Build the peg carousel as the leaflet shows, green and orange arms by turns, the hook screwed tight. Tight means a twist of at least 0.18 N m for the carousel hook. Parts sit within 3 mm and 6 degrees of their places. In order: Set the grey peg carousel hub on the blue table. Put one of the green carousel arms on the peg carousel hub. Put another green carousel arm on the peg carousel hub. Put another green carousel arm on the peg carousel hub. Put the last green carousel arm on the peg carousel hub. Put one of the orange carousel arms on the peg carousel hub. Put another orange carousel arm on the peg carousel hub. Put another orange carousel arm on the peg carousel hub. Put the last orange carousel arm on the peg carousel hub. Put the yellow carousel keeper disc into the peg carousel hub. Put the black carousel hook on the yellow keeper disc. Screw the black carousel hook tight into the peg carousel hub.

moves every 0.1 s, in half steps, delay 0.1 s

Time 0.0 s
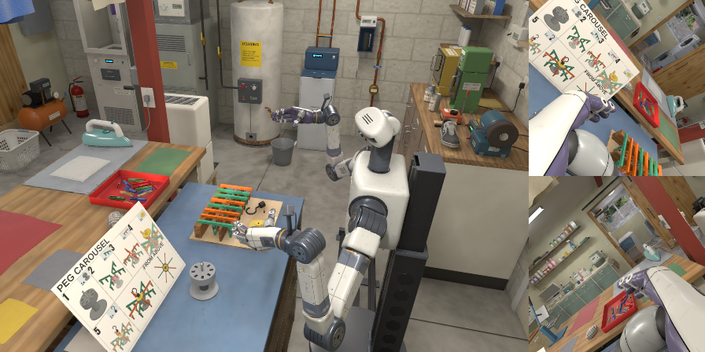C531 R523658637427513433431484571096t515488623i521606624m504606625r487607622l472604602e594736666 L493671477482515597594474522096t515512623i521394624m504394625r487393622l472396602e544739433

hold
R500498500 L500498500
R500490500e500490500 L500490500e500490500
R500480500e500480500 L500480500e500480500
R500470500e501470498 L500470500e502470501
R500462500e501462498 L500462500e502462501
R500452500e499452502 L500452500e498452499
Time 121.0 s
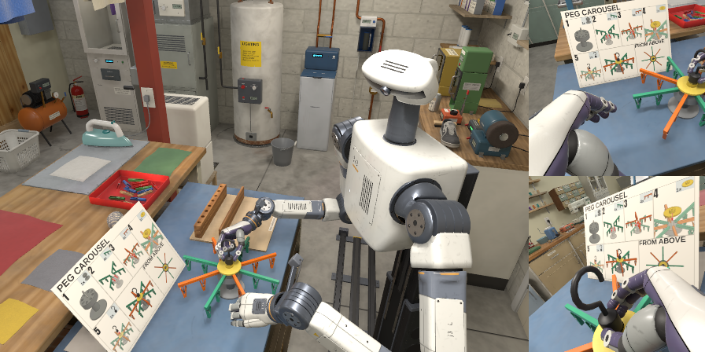C531 R472720489491549413401489504021t515529624i523566625m507563626r490543556l478542551e581704539 L497697416509587549599500483096t515512623i521394624m504394625r487393622l472396602e585686352

Rt499509498i500494499m499494498
hold
Rt499510497i499494498m500494497 Lm500501500
Li498500500m500515500r500508501l500501501
Li496500500m500547485r500538496l502520507
Rt499511498 Li495500500m501555465r502563471l505552498
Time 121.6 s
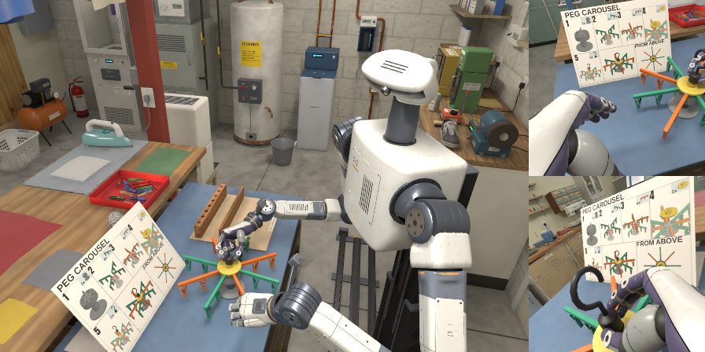C531 R472720489490549413401489505021t515528624i524565625m506562625r490543556l478542551e582704538 L496697416509587549599500483096t515512623i521394624m504395625r487393622l472396602e585686352

Lm502540454r502552451l507562471
Li498500500m502516465r502525452l505540452
Lr501504474l502512464
Ll500499483
hold
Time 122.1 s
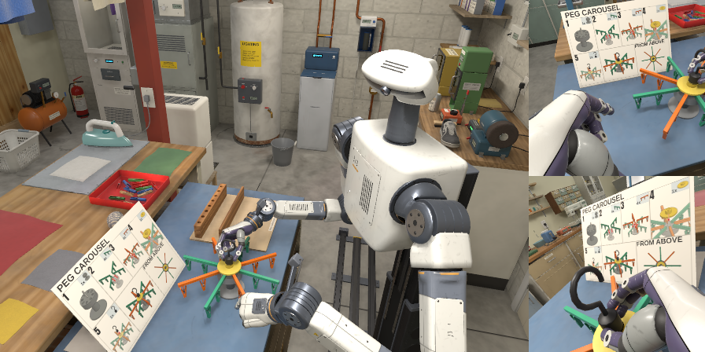C531 R472720489490549413401489505021t515528624i523566625m507563625r490543556l478542551e582704538 L497697416508587549599500483072t515512623i515395624m506456576r490460569l479462565e585686352

Rt500505499i500497499m500497499 L494502511t500489501i500511501r500500498l500500497
Rt500501500i500500501m500499500 L486508529503498500500
Rt500498500i500502500m500502500 L474514555508498499500t500486501i500514501r500500499
Rt500496500i500504500m500504500 L464520578511496498500t500488500i500513500
R501496508t499490500i500511500m500513500r500499502l500499501 L456524592513496500500t500487500i500513500
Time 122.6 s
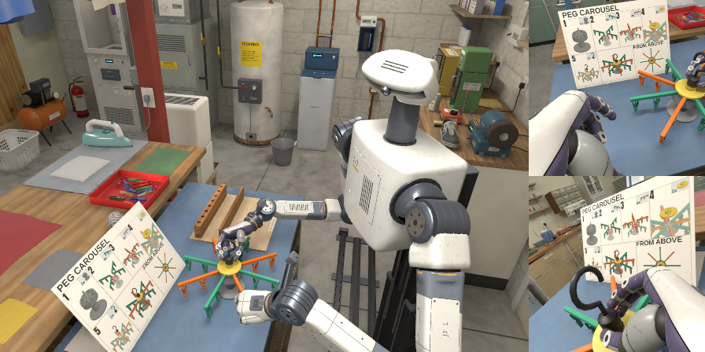C531 R472720490490549413401489505023t516527625i524567626m507564626r490543556l478542551e582704539 L494698421508585551599500484054t515500624i515407625m506456575r490460566l478461560e582689355

R502488527503500500500t499482500i500518500m500521500r500498504l501497503 L453524600513496500500t500488500i500510500
R501478538511500498500t500486500i500513500m500516500r500499503l501498505 L455524601513496500500t500489500i500509500m500500499r500500499l501500499
R496468535527500498500r500499506 L455524601513494500500t500498500i500502500r500499500l501500500
R488460519546498495500l500500502 L455524601513494500500t500494499i500508499
R480454497568498493500m499500500r500499505l500500502 L453524600513496500500t500501500i500498500r500500501
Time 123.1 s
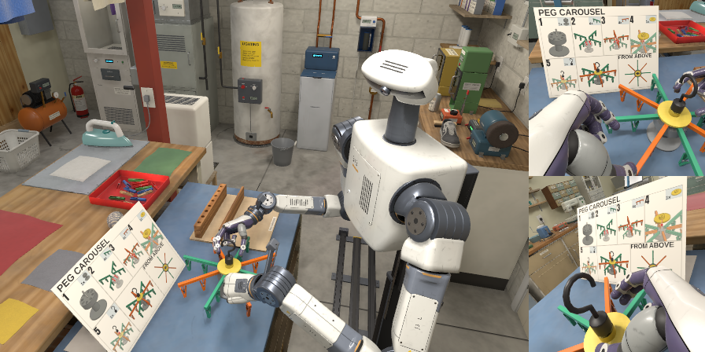C531 R472717495491555417401490504059t515510625i524584625m507584626r490541561l479539555e582703543 L484704445508579560599500487029t515484624i515423625m506456574r490460565l479461559e570698373

R474452485582500491500r500500502 L454526598513496500500m500500501
R470452480587502490500r500500502l500500502e372506484 L454528598513494500500e457502558
R470454480586502492500 L460528590511494498500e451490529
R473458482579502491500l500500502 L471528576508496499500e452482504
R479468484565500493500 L484532558e466488505
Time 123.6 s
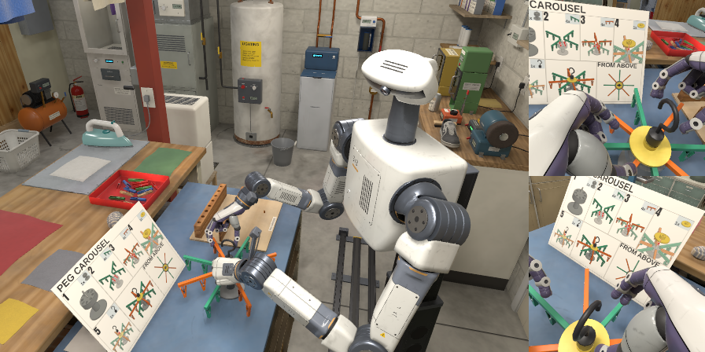C531 R466708495497594465400496500060t515509625i524584625m506584626r490540566l478539558e558704544 L473710469506573568600500491030t515484624i515422625m506456575r490460566l479461560e560700389

R486476489548500496500l501500501 L494536548e485498516
R494488495528500496500 L501538543502498501500
L503540542
R500498500503500500500 L504538538
R500500500 L503532532500500500500
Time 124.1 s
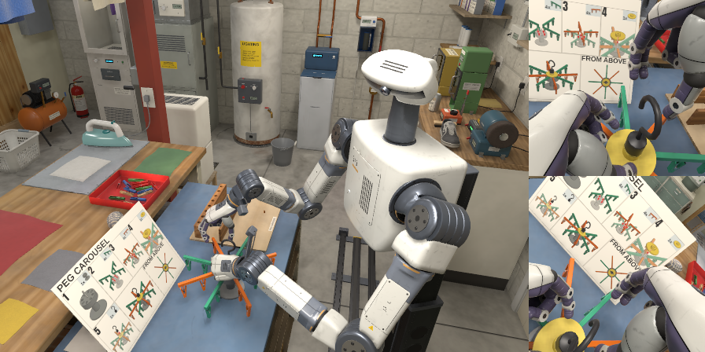C531 R463703494500600500400500500060t515509625i524584625m506584626r490540566l479539559e539700540 L471718481506571570600500492030t515484624i515422625m506456575r490460566l479461560e556700393

L500524523
hold
L500504503
hold
hold
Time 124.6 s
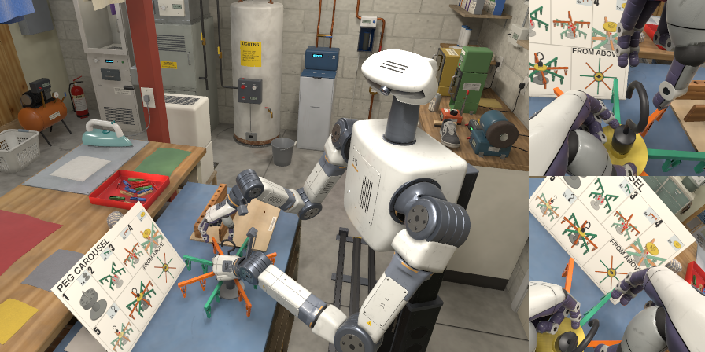C531 R463702494500600500400500500060t515509625i524584625m506584626r490540566l479539559e539700540 L471723486506571570600500492030t515484624i515422625m506456575r490460566l479461560e556701397

L500502500
L500512500
L500522500
L502524501
L503526500i499500500
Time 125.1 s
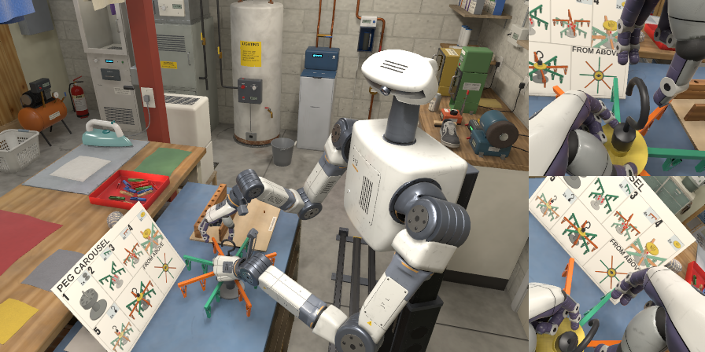C531 R463702494500600500400500500060t515509625i524584625m506584626r490540566l479539559e539700540 L471724486506571571600500492031t516484624i516422625m506456575r490460566l479461560e557701398

L502528501t497500500
L502530501t496500500
L502530501t495500500i498499500
Lt493500499i497499500
hold
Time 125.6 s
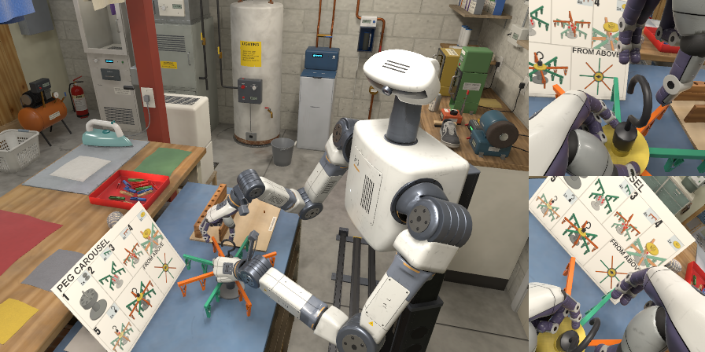C531 R464702494500600500400500500060t515509625i524584625m506584626r490540566l479539559e539700540 L471725486504569572600502492031t519485624i517422625m506456575r490460566l479461560e557701397

Lt492499500
Lt491499500i496498501
R502502494 L503532500
R514502485 L503536500t490499500
R519502474 Lt490499500
R517502468 Lt489498500i496497500
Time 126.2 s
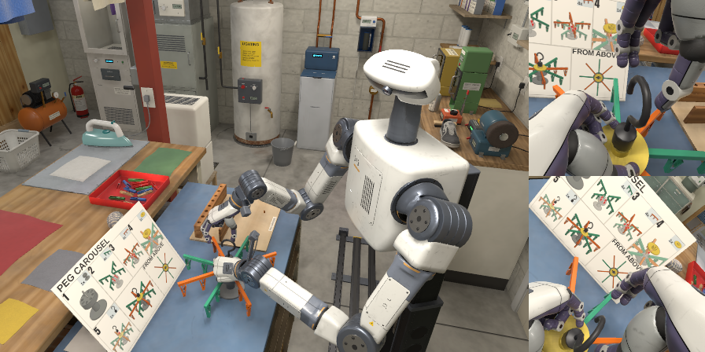C531 R466702492500600500400500500060t515509625i524584625m506584626r490540566l479539559e540701539 L471725486504569572600503492031t518485625i516423626m506456575r490460566l479461560e557701397

R505504466 L502538501t488499499
R494504465 Lt488499499i496497499
R482504467
R470502473 Lt488498499
R463502483 Lt487499499
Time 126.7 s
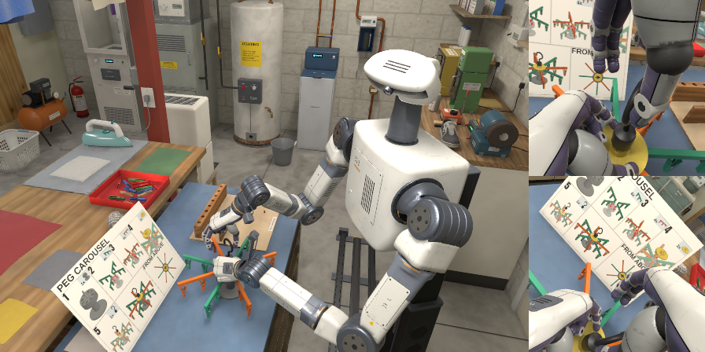C531 R467702484500600500400500500061t514508625i524584625m506584626r490540566l479539559e539702533 L471724487505569572600502492031t517485625i515422625m506456575r490460566l479461560e557701397

R458502493 Li497497500
R457504508t502502500 Lt486499498
R460504520t502503500
R468504529 Lt486499498
R478504536t501505500 Lt485498499
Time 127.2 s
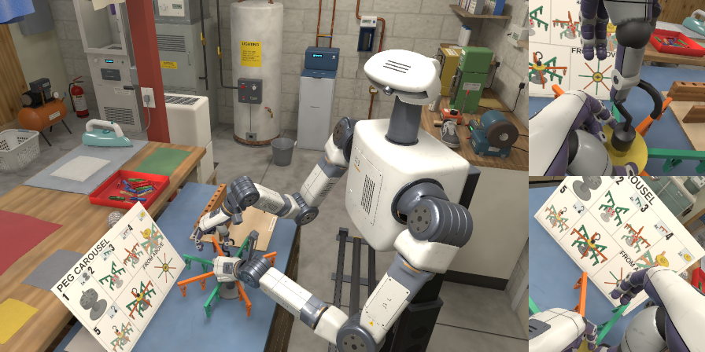C531 R459702484500600500400500500063t516506625i524584625m506584626r490540566l479539559e534700531 L471724487504569572600502492031t517485624i515422625m506456575r490460566l479461560e557701398

R491504538
R503504540t497505499
R514504535 Lt484499499i497497501
R525506526t494499500
R532506514t495495500 Lt483498498
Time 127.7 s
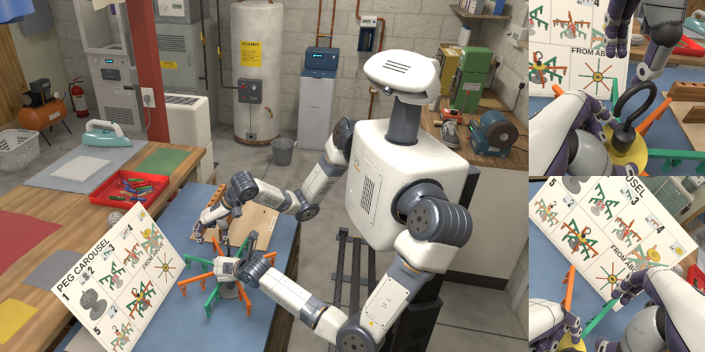C531 R459702491500600500400500500054t518516624i524584625m506584626r490540566l479539559e535700536 L471724487505569572600502492031t517485625i515422625m506456575r490460566l479461560e557701398

R536506499t496494500
R529504484t498493500
R522504474t500493500 Li498495500
R510504467 Lt483498498
R498504466t503496500
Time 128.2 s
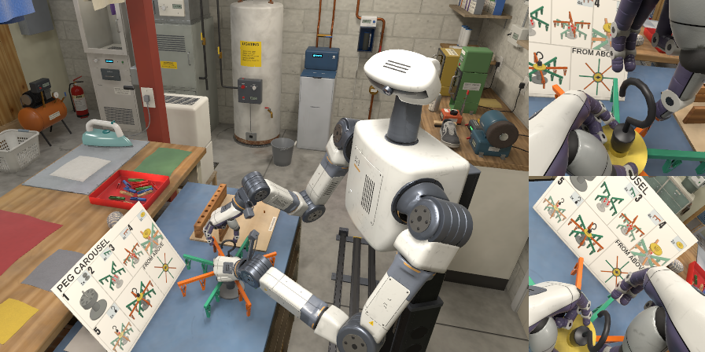C531 R468702489499600500400499500060t511509624i524584625m506584626r490540566l479539559e541702537 L471724487504569572600502492031t516485624i515422626m506456575r490460566l479461560e557701398

R484504465
R473504470t504500501 Lt482498497
R464504478t504501501
R458504489t504503501 Li498496499
R456504502t504504501
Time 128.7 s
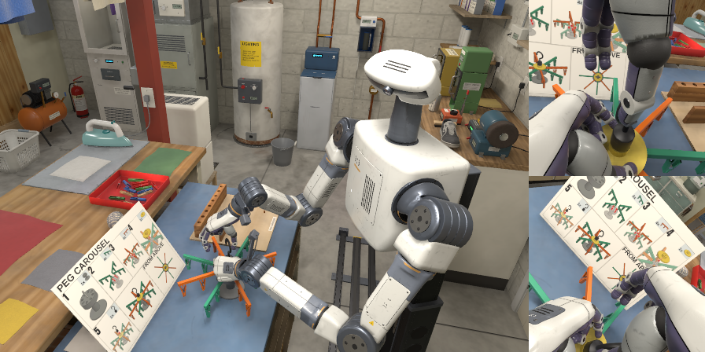C531 R465702482500600500400500500065t514504624i524584625m506584626r490540566l479539559e537702531 L471724487504569572600502492031t516484624i515422626m506456575r490460566l479461560e557701398

R458504513t503505500 Li499496500
R464504525t502506500 Lt482499498
R472504534t500506500 Lt481499498
R486506539t499506500
R499506539t497506500 Li498497500
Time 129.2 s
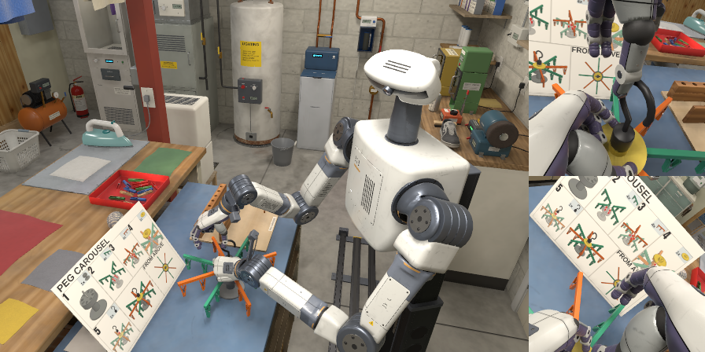C531 R458702486500600500400500500062t519508625i524584625m506584626r490540566l479539559e533700532 L471724487505569572600501492031t516484624i515421625m506456575r490460566l479461560e557701398

R511506536
R521506528t494501500e522502531 Lt481499498
R531506518t494497500 Lt481499498
R534504505t495495500
R532504491t498493500
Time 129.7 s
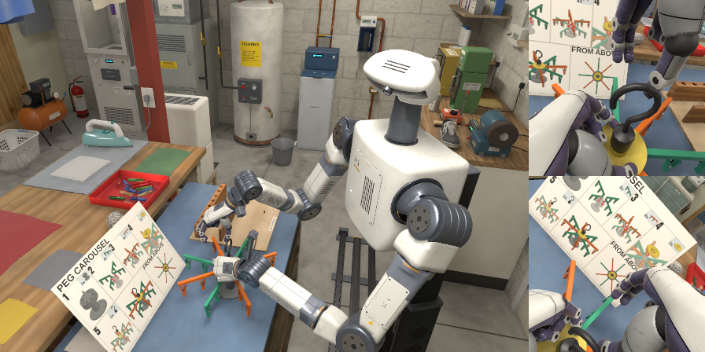C531 R462703492500600500400500500053t515516625i524584625m506584626r490540566l479539559e538700538 L471724487505569572600501492031t516485624i515421625m506456575r490460566l479461560e557701398

R524504478t500493500
R516504469t501494499 Li499497501
R505504464t502495499 Lt482500498
R491504466t503496500
R478504466t504498500 Li498497500
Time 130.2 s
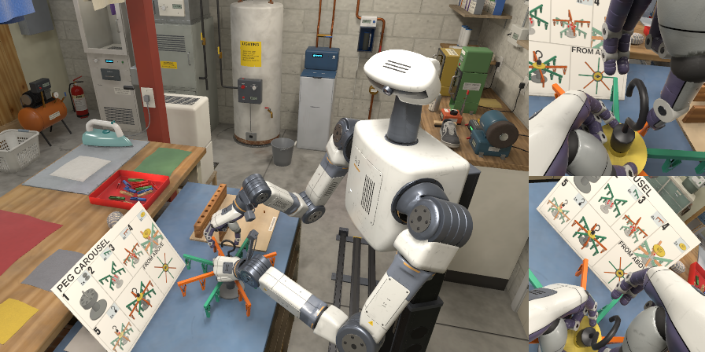C531 R468703486500600500400500500062t511507624i524584625m506584626r490540566l479539559e540702536 L471724487505569572600501492031t516485624i515421626m506456575r490460566l479461560e557701398

R466504475t505500501
R460504483t504502501 Li498498500
R457504498t504504501
R457504511t503505500 Lt482500499
R463504523t502506500
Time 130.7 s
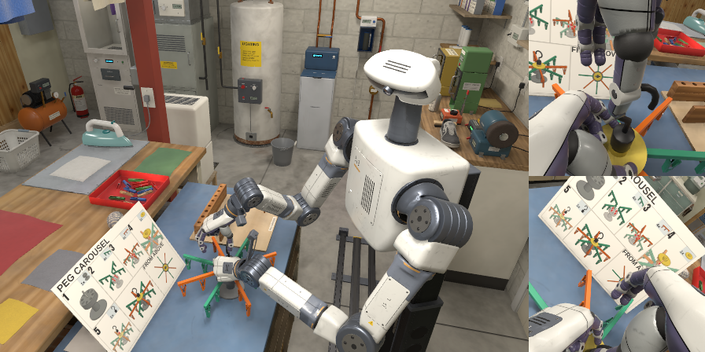C531 R462703482500600500400500500065t516504624i524584625m506584626r490540566l479539559e535701531 L471724487505569572600501492031t516484624i515421626m506456575r490460566l479461560e557701398

R470504530t500506500
R483504537t499506500 Lt482501498
R493504540t497506500
R507504538
R518506533t494502500 Lt483501497
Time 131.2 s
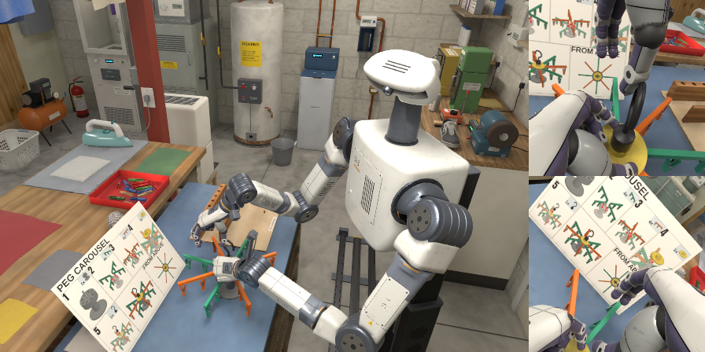C531 R458703488500600500400500500058t520511624i524584625m506584626r490540566l479539559e534700534 L471724487506569572600501492030t516484625i515422626m506456575r490460566l479461560e556701398

R529506522t494498500 Lt483501497
R534506511t495496500
R534504495t498494500
R528504483t500493500 Li498497499
R519504472t501493500
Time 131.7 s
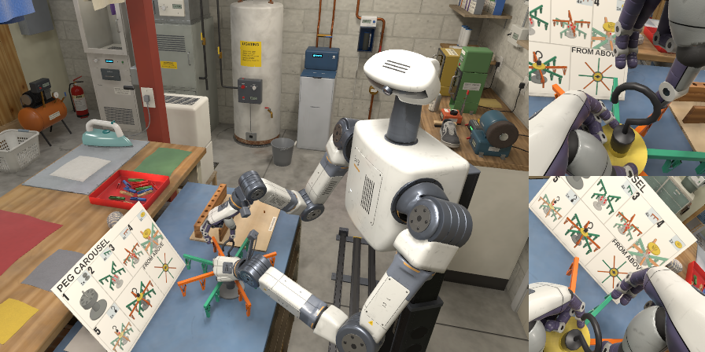C531 R466703492499600500400499500056t512513624i524584625m506584626r490540566l479539559e540701538 L471724487505569572600501492031t516485624i515422626m506456575r490460566l479461560e557701398

R508504466t502494500
R495504464
R484504465t504498500 Lt484501499
R472504471 Lt494497500i499502500m500500499r500500499
R464504478t504501500 Lt498493500i500507500m500500497r500500498l500499498
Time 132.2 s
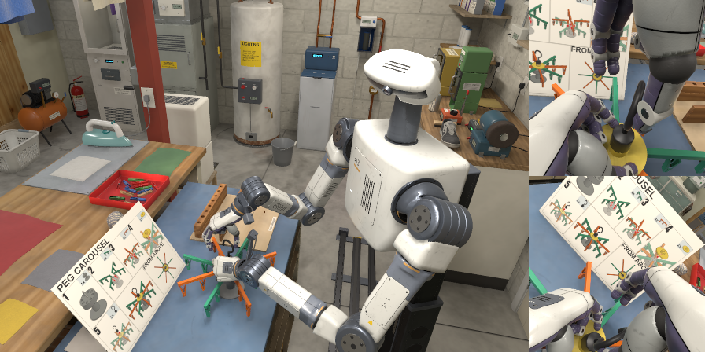C531 R467703485500600500400500500063t512506624i524584625m506584626r490540566l479539559e540702533 L471724487506569572600501492031t516485624i515421625m506456575r490460566l479461560e556701398

R459504492t504502500 Lt499489499i501511500r500500497l500500497
R458504506t503504500 Li500511499m500500497r500500497l501500497
R461502519 Lt496492499i498509499m500500497r500500497l501500497
R470502527t501505500 L506536499t496499500i498505500m500500497r500500497
R479502534t500506500 L506538499t495502500i497502500m500500497r500500497l500500498
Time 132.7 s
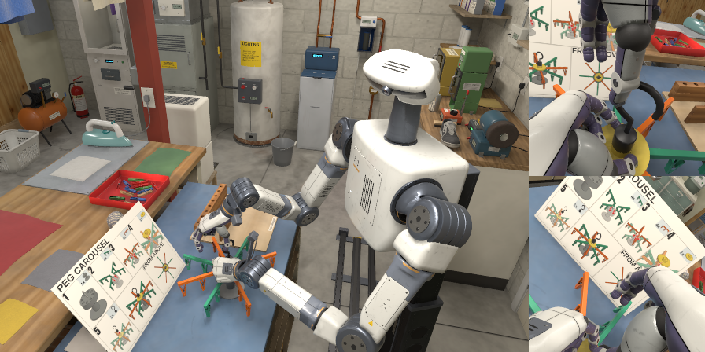C531 R460703483500600500400500500064t517505624i524584625m506584626r490540566l479539559e534701530 L471725487504569572600503492021t520477624i518425625m506456570r490460563l479461556e557701398

R491504538t499506500 Lt495504500i497500500m500500497r500499498l500499499
R504504538t497506500 L506538499t494505501i497499500m500500499
R515504536 L506540499t494506501m500500501r500499501l500499501
R518504526t494500501 Li497498501m500500503r500500502l500500502
R512506514t494497501 Lr500500502
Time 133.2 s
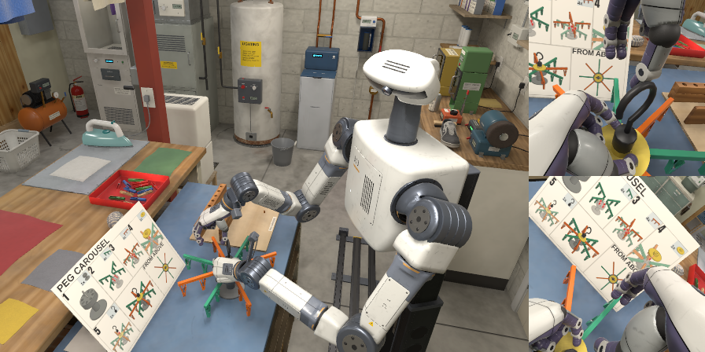C531 R459703491500600500400500500054t518516624i524584625m506584626r490540566l479539559e536700536 L471725487504569573600503492021t521477624i518426625m506456568r490459561l479460555e557701398

Rt496495500 Lt494506501m500501503r500500502l500501502
Rt498494500 Li497497500
R496504502t499494500 Lt494507501r500500502
Rt500494500 Lm500500501l500500501
Rt501494500
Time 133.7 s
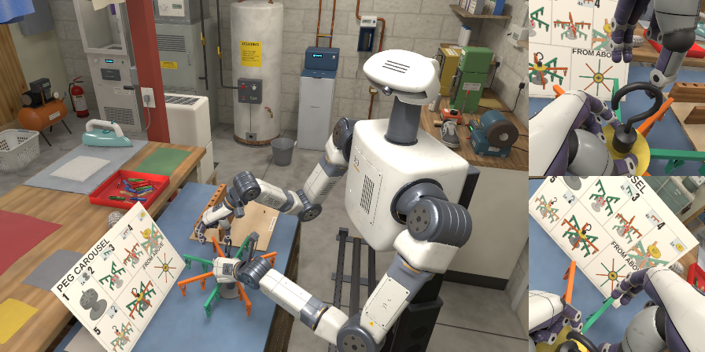C531 R461703492500600500400500500057t513512625i524584625m506584626r490540566l479539559e538701537 L471725487503569573600503492020t521477624i518426625m506457571r491459563l479461557e557701398

Rt501494499
hold
Rt502496499 Lm500500501l501500501
hold
hold
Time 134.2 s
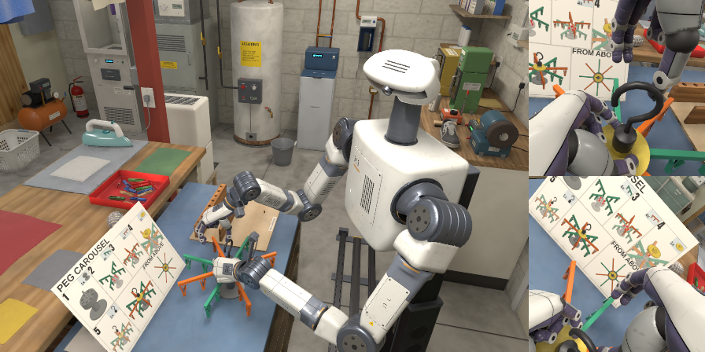C531 R461703492500600500400500500061t513508624i524584625m506584626r490540566l479539559e538701537 L471725487503569572600503492021t521477624i518426625m506457572r491459564l479461558e557701398

Rt503498500
hold
R493494500t502509501i500492500m500491500
R488474499t501513501i500488500m500488500e474490498
R485458496500492500500t500513501i500488500m500488500
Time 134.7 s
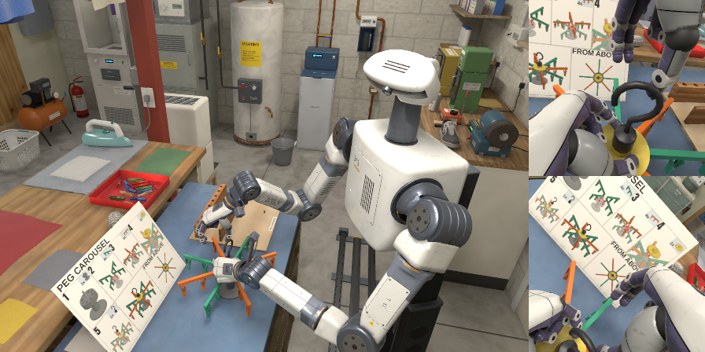C531 R461702492500600500400500500053t515512624i524580626m506580626r490540566l479539559e538701537 L471725487503569572600503492022t522478624i518426625m506457573r491459564l479461559e557701398

R490460497501468498500t500510500i500488500m500487500
R498474496501440498500t500510500i500494500m500494500
R507488498498418499500t500504500i500494500m500495500
R514498498498406499500t500504500
R517502498498400499500t500503499i500497499m500496499
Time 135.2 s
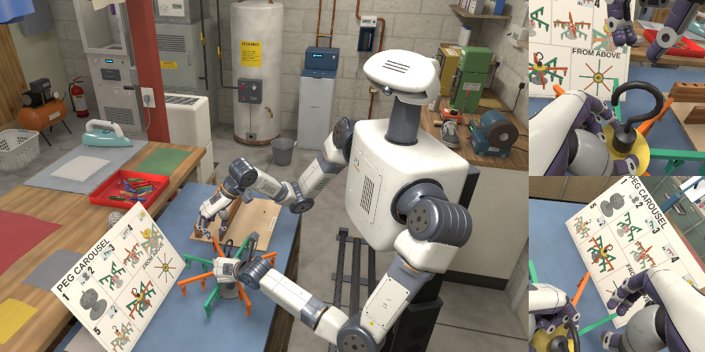C531 R461695491500600501408500460024t515527625i524566626m506566626r490540566l479539559e532696543 L471725487503569573600504492022t522478624i518425625m506457573r491459564l479461559e557701398

R516504495498400499500i500499500m500499500
R515502496498400499500t500501500e475470536
R515502496498400499500m500501500e469470522
R515504496498398499500e460470510
R515504496497398498500e453470500
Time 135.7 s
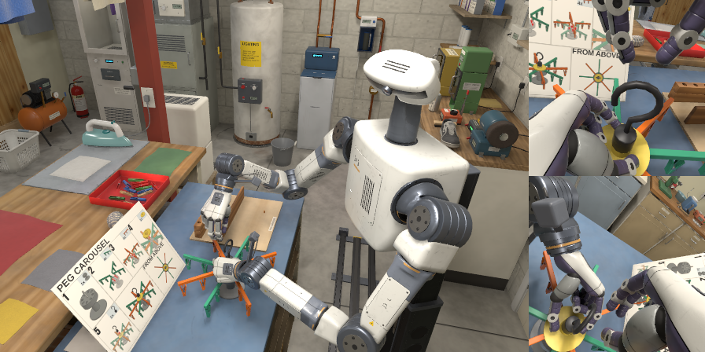C531 R466695490500600501468501405020t515529625i524564626m506564625r490540566l479539559e527689554 L471725487503569572600503492022t522478624i518426625m506457573r491459564l479461559e557701398

R515504496498400499500e446460502
R515502496498402499500e440448507
R515502496498408499500e438436513
R511508498500422497500e445438514
R506522499500448497500e464452515
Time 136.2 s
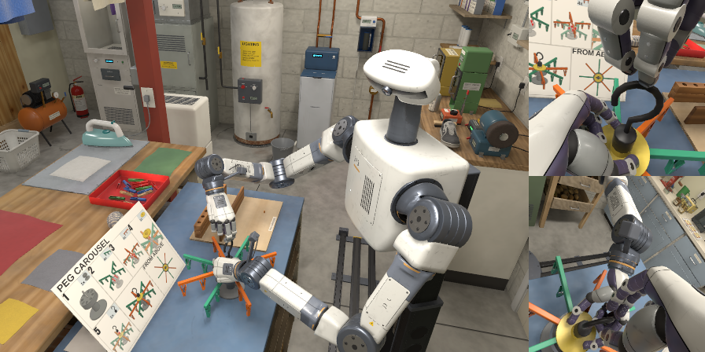C531 R471695488499600500546500411020t515529625i524564626m506564625r490540566l479539559e515679556 L471725487503569572600503492022t522478624i518426625m506457573r491459564l479461559e557701398

R500536500500472497500e483472512
R496544502
R496540502500496500500
R496526502
hold
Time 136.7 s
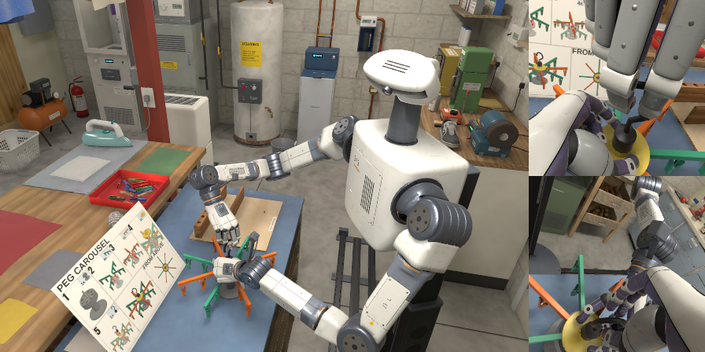C531 R472702488500600500561500421020t515529625i524564626m506564625r490540566l479539559e510673558 L471725487503569572600503492022t522478624i518426625m506457573r491459564l479461559e557701398

R494504501
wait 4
R492504501
R490506503
hold
hold
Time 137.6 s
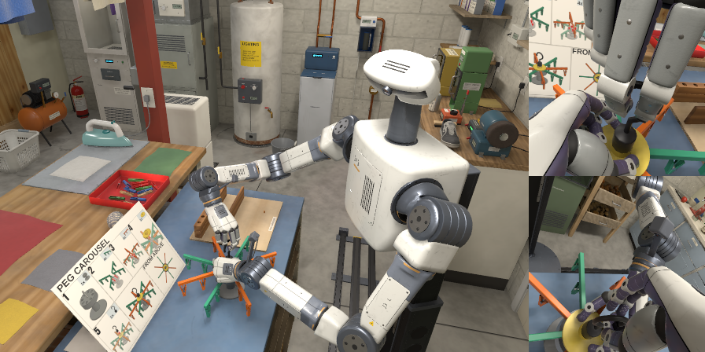C531 R472703488500600500562500421020t515529625i524564626m506564625r490540566l479539559e511673558 L471725487503569572600503492022t522478624i518426625m506457573r491459564l479461559e557701398

hold
R497502500500534500500
R500502497500566500500
R500502497500588500500
R497500498498586499500
R496500499498574499500
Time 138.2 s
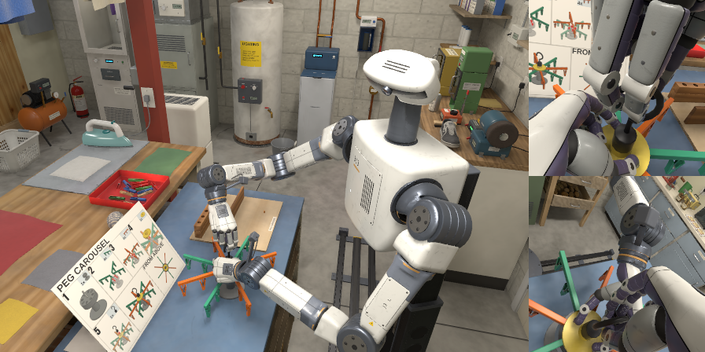C531 R472703488500600501539501408020t515529625i524564626m506564625r490540566l479539559e517675564 L471725487503569573600503492022t522478624i518426625m506457573r491459564l479461559e557701398

R494502498498558499500
R494502498500548500500t500501500
R494502501500544500500m500499500
R494502501500544500500
R494502501500544500500t501502499m500498499
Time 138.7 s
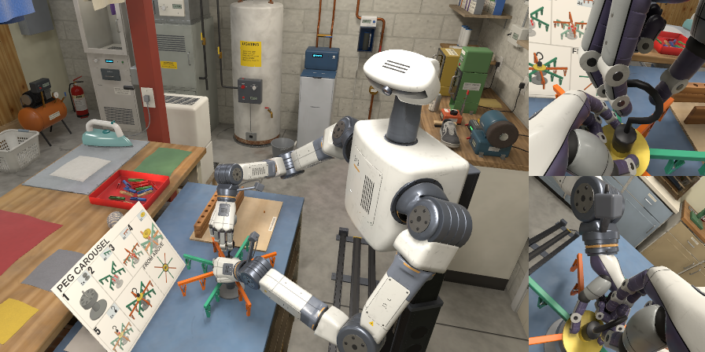C531 R472703487500600500486500401022t514528625i524564626m506565626r490540566l479539559e525677570 L471725487503569573600503492022t522478624i518426625m506457573r491459564l479461559e557701398

R494504498500544500500
R494502498500544500500
R494502498500544500500
R494502501500544500500t502503500
R494502501500544500500t503503500
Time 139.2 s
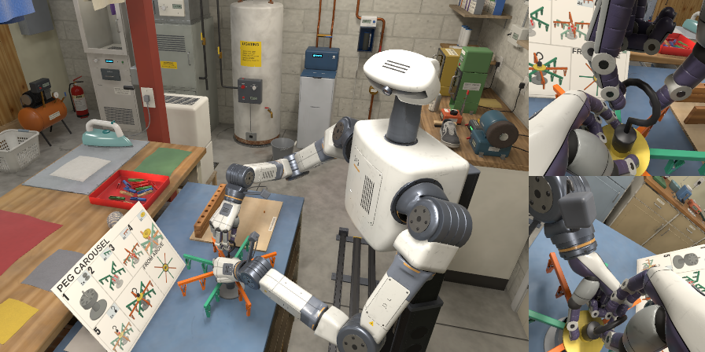C531 R472703487500600500448500414022t513528624i524564626m507565625r490540566l479539559e529679570 L471725487503569573600503492022t522478624i518425625m506457573r491459564l479461559e557701398

R494502501500544500500
R493502500500544500500t504504499m500497499
R493502500500542500500t505504499
R494502501501534498500m499496499
R494502501501524498500t506505499
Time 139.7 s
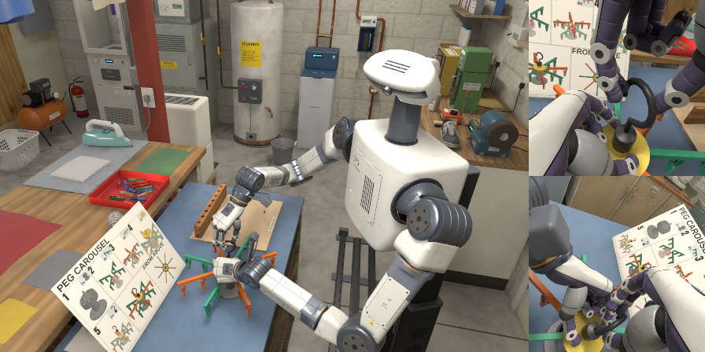C531 R472703487500600500422500438022t512528624i524564626m507566626r490540566l479539559e532684567 L471725487503569572600503492022t522478624i518425625m506457573r491459564l479461559e557701398

R494502501500518500500
R494502501500516500500t507506500m499495499
R494502501500516500500t508506499m499495498
R494502501501516498500
R494502501501516498500t509507499
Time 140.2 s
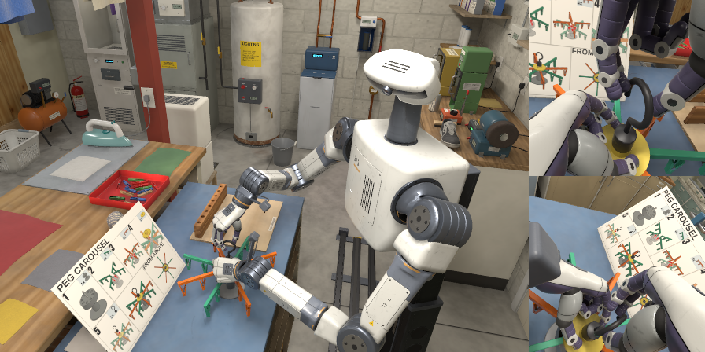C531 R472703486500600500413500451022t512528625i524564626m507566626r490540566l479539559e533687564 L471725487503569572600503492022t522478624i518425625m506457573r491459564l479461559e557701398

R494502501500516500500m498494498
R494502501500516500500t510507499
R496502502501496498500
Rt511508499
Rt511508499
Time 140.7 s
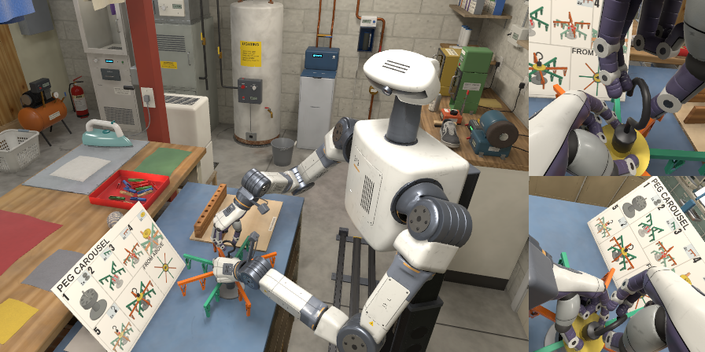C531 R472703486500600500409500459022t513528625i524564626m506565626r490540566l479539559e533688561 L471725487504569572600503492022t521478624i518425625m506457573r491459564l479461559e557701398

Rt510508498m499494498
hold
R494502501498498499500t510499498i500509500m499502498
R494502501497484500500t511484499i500521500m499515498
R497492500497472500500t511476499i500523500m499520499
R500468500499470502500t509475499m500522500 L506534499
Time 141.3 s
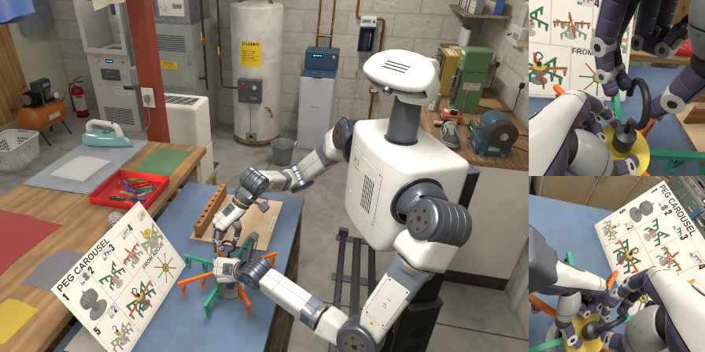C531 R471703487501600500411501454026t515527624i524569626m506567625r490540566l479539559e533687563 L471725487504569572600503492022t521478624i518426625m506457573r491459564l479461559e557701397

R495442504499478502500t497486500m501512501 L506528499
R490422507499488502500t492497501m501504501 L504522498
R480418520500494507500 L504512495
R463426543501496518500t494503500m501499500 L503498482
R447440565500496530500 L501482466r499500501
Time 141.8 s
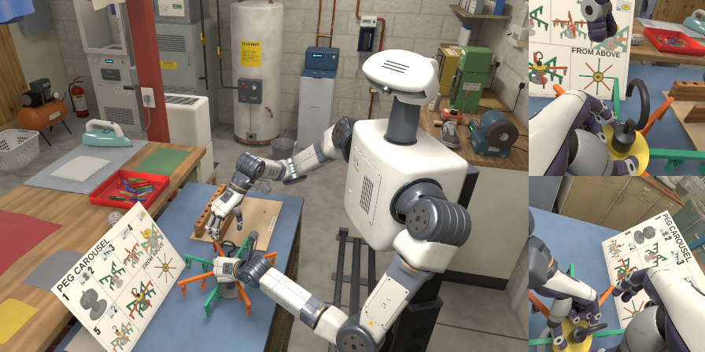C531 R470689488498600499421498438072t518503625i524589626m506589625r490540566l479539559e526680567 L471725487504570572600502492024t520479624i518424625m506457573r491459564l479461559e557701398

R437452578498496536500 L495466449
R436460582499496539500 L495448436t499502500i500499500m500500501r500500502l500500501
R437464581499498539500 L494438421i500499500
R445470571499498534500 L496432412
R455478554501498526500 L491432408
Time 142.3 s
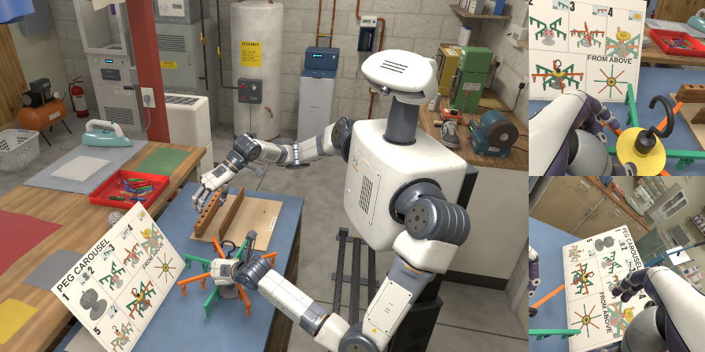C531 R455677505470595498427476436070t515504624i524589626m507589625r490540566l479539559e533672580 L471716474506571570600500492030t515484625i515422625m506457574r490459566l479461559e557699388

R469488534500498517500 L494440418
R485496516 L494454438
R496500505 L497470460
L499488482
hold
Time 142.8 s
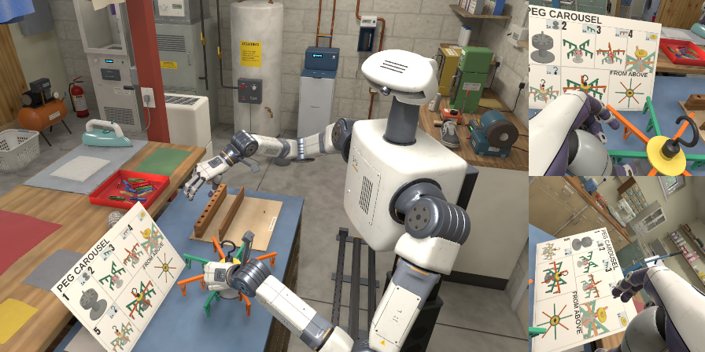C531 R448674513458591497432466435070t515504624i524589626m507589625r490540566l479539559e538669585 L469703457506571570600500492030t515485625i515422625m506457574r490459566l479461560e556694375

hold
hold
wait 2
R504500498
hold
R503500500
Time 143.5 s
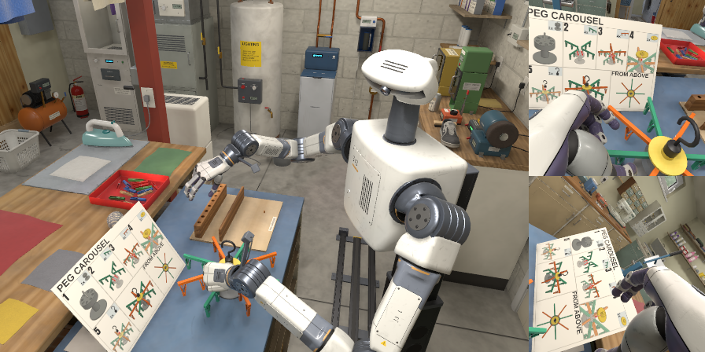C531 R449674513458591497432466435070t515504624i524589626m507589625r490540566l479539559e538669585 L469703456506571570600500492030t515485625i515422625m506457574r490459566l479461560e556693374

hold
hold
hold
hold
hold
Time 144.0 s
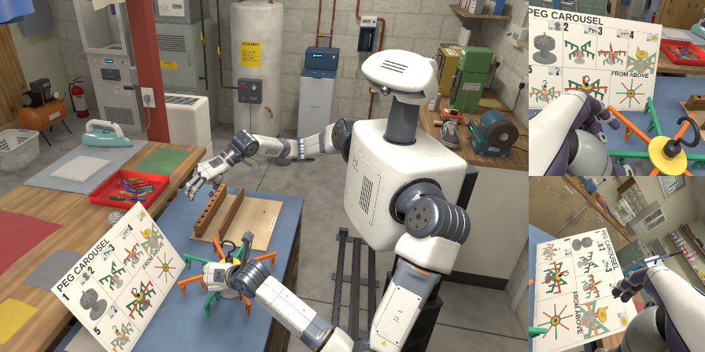C531 R449673513458591497432466435070t515504624i524589626m507589625r490540566l479539559e538669585 L469703456506571570600500492030t515485625i515422625m506457574r490459566l479461560e556693374

hold
hold
hold
